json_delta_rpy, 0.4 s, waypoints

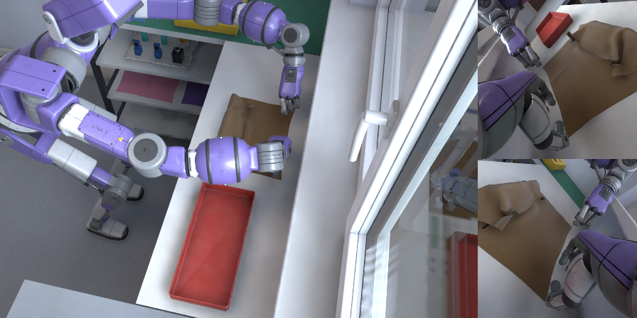R 699 -95 793, 19 4 -98, -6 100 3, 19, tips 16 23 107, 17 71 107, 7 43 74, -10 41 66. L 694 118 793, 19 -3 -98, 1 100 -3, 18, tips 17 -24 107, 17 -71 107, 6 -43 74, -10 -40 66. Camera 758 -858 1970, -12 53 -84, 97 23 1

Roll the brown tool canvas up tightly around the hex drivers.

{"right": {"position": {"x": 5.4, "y": -3.0, "z": -30.8}, "rotation": {"roll": 0.9, "pitch": -0.1, "yaw": -6.5}, "thumb": {"thumb_x": -0.1, "thumb_y": -0.2, "thumb_z": 0.0}, "index": {"index_x": -0.3, "index_y": 0.0, "index_z": -0.1}, "middle": {"middle_x": 0.0, "middle_y": -0.3, "middle_z": -0.2}, "ring": {"ring_x": 0.0, "ring_y": 0.1, "ring_z": 0.0}}, "left": {"position": {"x": 8.8, "y": -1.9, "z": -30.7}, "rotation": {"roll": 0.1, "pitch": -0.1, "yaw": 0.1}, "thumb": {"thumb_x": -0.4, "thumb_y": 0.4, "thumb_z": 0.7}, "index": {"index_x": -0.2, "index_y": 0.0, "index_z": -0.1}, "middle": {"middle_x": 0.0, "middle_y": -0.1, "middle_z": -0.5}, "ring": {"ring_x": -0.3, "ring_y": 0.0, "ring_z": -0.4}}}
